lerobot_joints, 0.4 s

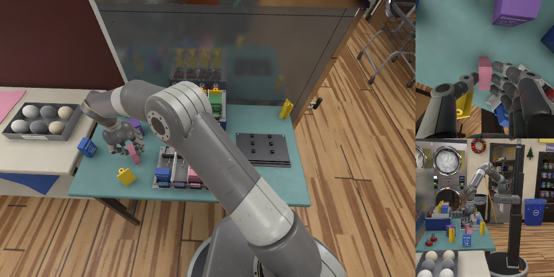R joints -57 57 15 68 -37 68 103, 353 619 952, 3 -4 -100, 69 -73 5, 23, tips 0 -23 175, 30 23 177, 0 23 178, -30 23 178. Torso joints 847. Base. Head 15 56. Camera 8 176 1704, 54 15 -83, 27 -96 0
{"j1.pos": -57.3, "j2.pos": 56.8, "j3.pos": 15.0, "j4.pos": 68.3, "j5.pos": -36.7, "j6.pos": 68.4, "j7.pos": 103.4, "grip.pos": 15, "thumb_x.pos": 0.0, "thumb_y.pos": -23.4, "thumb_z.pos": 175.2, "index_x.pos": 30.3, "index_y.pos": 22.5, "index_z.pos": 177.4, "middle_x.pos": 0.0, "middle_y.pos": 22.5, "middle_z.pos": 177.9, "ring_x.pos": -30.3, "ring_y.pos": 22.6, "ring_z.pos": 177.7, "t1.pos": 847.0, "forward.pos": 0.0, "left.pos": 0.0, "turn_left.pos": 0.0, "pan.pos": 15.5, "tilt.pos": 56.0}

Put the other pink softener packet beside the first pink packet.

{"j1.pos": -55.2, "j2.pos": 52.2, "j3.pos": 16.2, "j4.pos": 72.4, "j5.pos": -36.3, "j6.pos": 68.9, "j7.pos": 99.4, "grip.pos": 5, "thumb_x.pos": 0.0, "thumb_y.pos": -10.1, "thumb_z.pos": 170.5, "index_x.pos": 30.3, "index_y.pos": 15.9, "index_z.pos": 175.6, "middle_x.pos": 0.0, "middle_y.pos": 14.7, "middle_z.pos": 175.8, "ring_x.pos": -30.3, "ring_y.pos": 16.0, "ring_z.pos": 175.9, "t1.pos": 847.1, "forward.pos": 0.0, "left.pos": 0.0, "turn_left.pos": 0.0, "pan.pos": 15.4, "tilt.pos": 56.0}
